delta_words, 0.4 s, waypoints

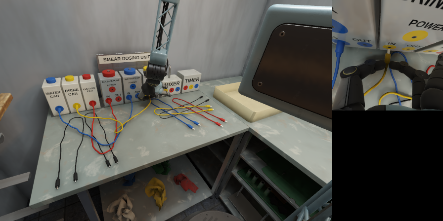R -71 486 845, -15 83 54, 89 -13 45, 7, tips 0 -17 159, 30 126 155, 0 13 160, -30 126 155. Camera 1332, 4 56 83, 100 -7 0

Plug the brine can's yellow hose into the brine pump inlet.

R left 2 away 10 tipaway 0 close 7t500517489i500500500m500476484r500500500
